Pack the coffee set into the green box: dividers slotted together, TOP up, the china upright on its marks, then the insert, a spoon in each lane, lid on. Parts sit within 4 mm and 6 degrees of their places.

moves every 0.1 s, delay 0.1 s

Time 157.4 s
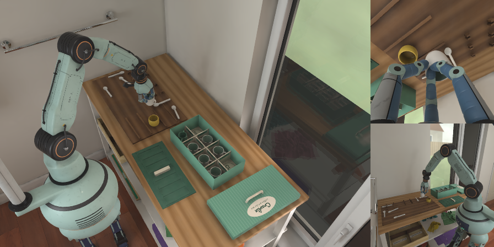C547 R457779555510598517552480583001t500485646i505500646m495500646e405661496

R536496469500512500500
R536496470500512500500
R536497469499513500500
R536497468499513500500
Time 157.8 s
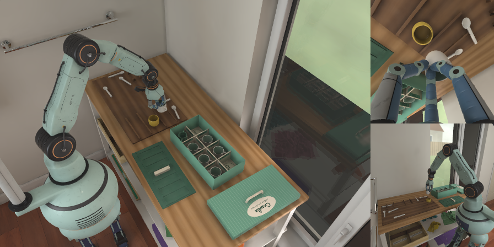C547 R473777541513598515567480572001t500485646i505500646m495500646e412661491

R536497469499513499500
R536496469499513499500
R537496469500513500500
R536497469500513500500
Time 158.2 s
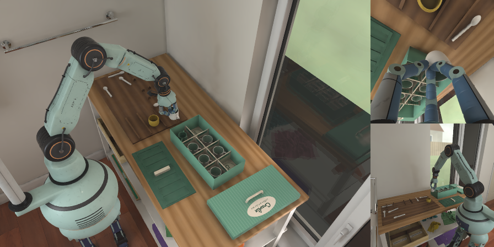C547 R489776526515598511580481557001t500485646i505500646m495500646e419662486

R536497469499513499500
R536497469499512499500
R536496469500512500500
R536497469500513500500
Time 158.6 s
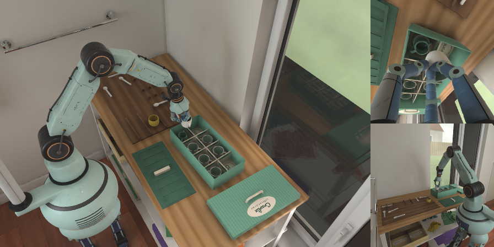C547 R505774512517598508589481541001t500485646i505500646m495499646e428664481

R536497469499513500500
R536496470499512500500
R537496469500513499500
R536497469500513499500
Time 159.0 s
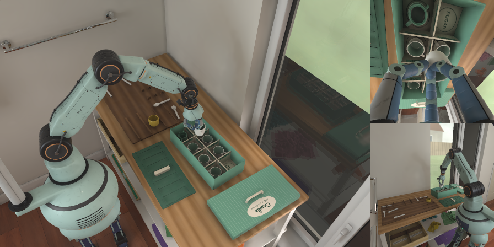C547 R521773498517598504596482523001t500485646i505500646m495499646e437669475

R536497469500513500500
R537497469499512500500
R537497469499512499500
R536498470500513499500
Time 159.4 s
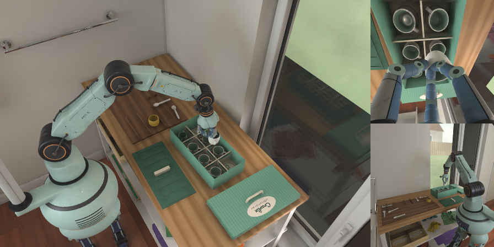C547 R537771484517598501598483504001t500485646i505500646m495499646e447677469

R536503470500513500500
R532512472500511500500
R522523481500507499500
R512528490500504499500
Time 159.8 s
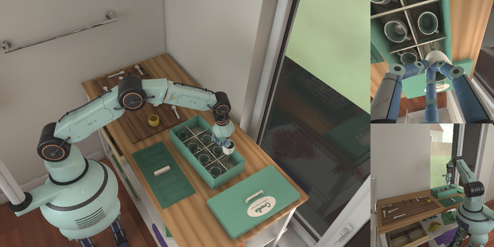C547 R552773471517599498597483486001t500485646i505500646m495499646e458690462

R505521496
R501511499
hold
R500500501
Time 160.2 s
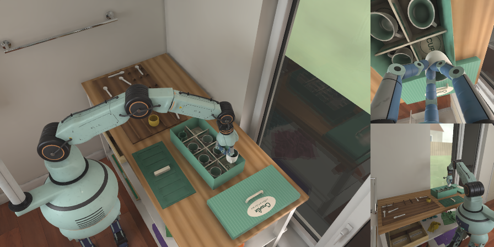C547 R555782468517598497597483482001t500485646i505500646m495499646e462696461

R500500501
hold
R500501500
R501509500500500503500
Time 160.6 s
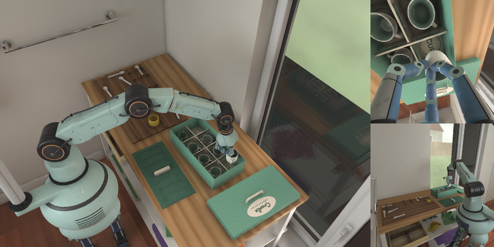C547 R555783468517598497597482482001t500485646i505500646m495499646e461696461

R502519500501500506500
R502527500501500505500
R501529500
R500525500
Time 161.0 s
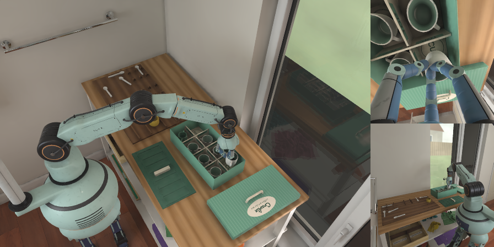C547 R556790468511599498598488482001t500485646i505500646m495499646e465705461

R500519500
R500514500
R500512500
hold
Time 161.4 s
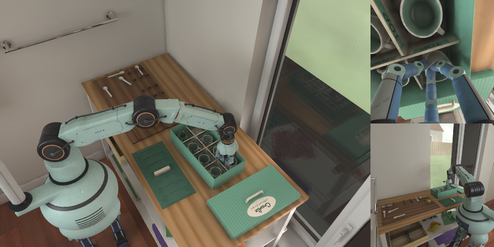C547 R556799468511599498598489482001t500485646i505500646m495499646e467710461

R500501500
hold
hold
R500500500t500491500i502504501m498505501
Rt500493499
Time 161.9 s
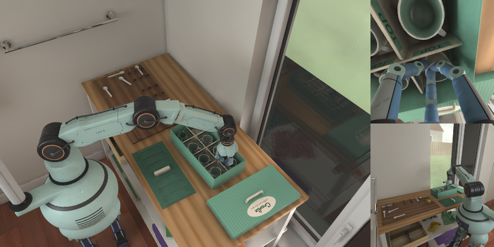C547 R556801468511599498598488482001t500485646i505500646m495499646e467711461

Rt500494498
Rt500496499
Rt500499501
Rt500500502
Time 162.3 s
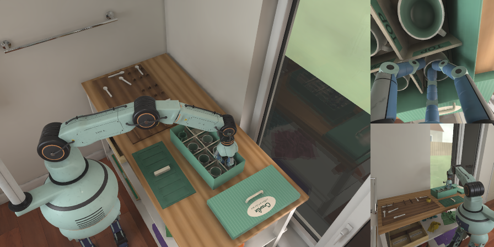C547 R556801468511599498598488482010t500477644i508504647m493504647e467711461

Rt500502502
Rt500501501
hold
Rt500499500
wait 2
R500488500
R498475502
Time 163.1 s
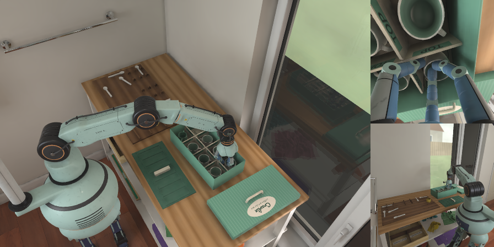C547 R556801468511599498598489482010t500477646i508504647m493504647e467711461

R488465508500498501500
R477463516499495501500
R464472526499491501500i499500499
R454488534499489502500
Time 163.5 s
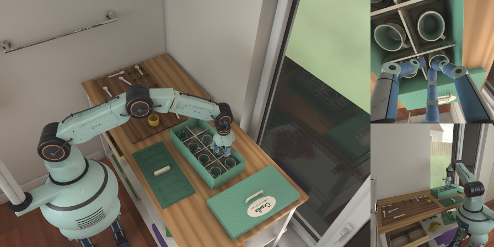C547 R549786473511599498599488487010t500477646i508504647m493504647e462698463

R450496537499488503500
R450499536500488503500
R449500537500488502500
R449500537500488502500
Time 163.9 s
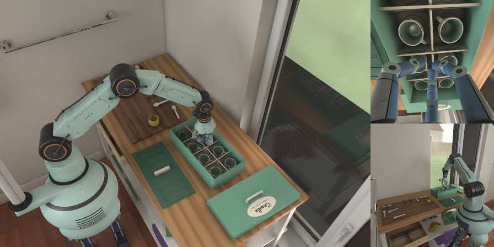C547 R527784489509600499599491506010t500477646i507504647m493504647e449681472

R450500536500488502500
R450500537500488502500
R451500536500488503500
R451500536500488503500
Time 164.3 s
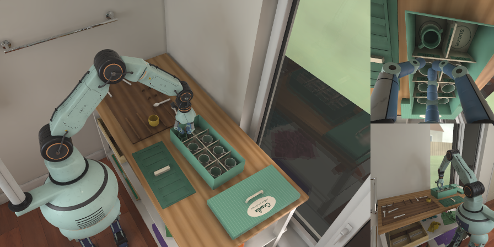C547 R505784506508600500597493524010t500477646i507504647m493504647e436671481

R451500536500488502500
R450499537500488502500
R449499537500488502500
R451500536500489502500
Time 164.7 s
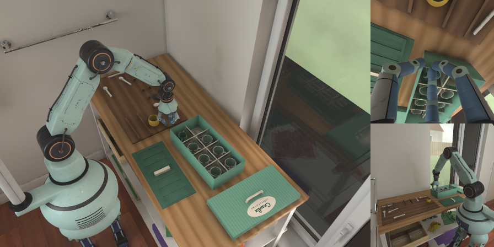C547 R483784522505600501591495541010t500477646i507504647m493504647e424666488

R452502535500489502500
R454505534501489502500
R466515525501491502500
R482523513500495501500
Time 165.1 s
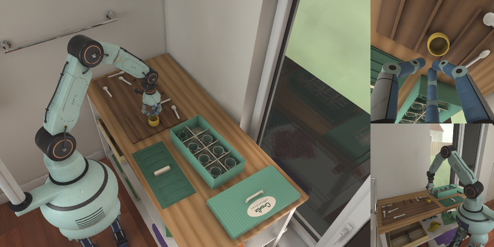C547 R462786538503600502583497556010t500477646i507504647m493504647e413664495

R493520506
R499511502
R500505500
hold
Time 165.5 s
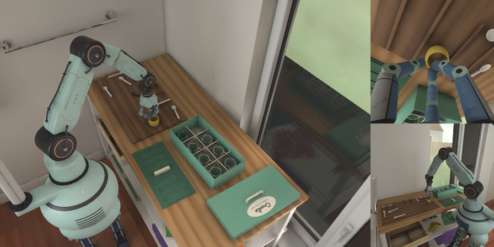C547 R459793540503600501581497558010t500477646i507504647m493504647e413668499

hold
R500507500
R499514500
R499515501
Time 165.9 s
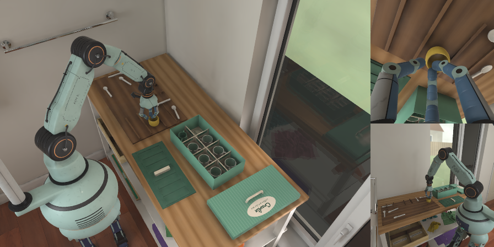C547 R459796540502600501581497558010t500477646i507504647m493504647e414668500

R500513500
R500512500
R500511500
hold
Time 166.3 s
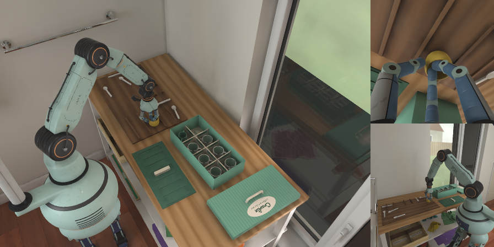C547 R459801540502600501581497558010t500477646i507504647m493504647e416672502

R500502500
R500501500m500499499
hold
Rt500505500i497498500m503497500
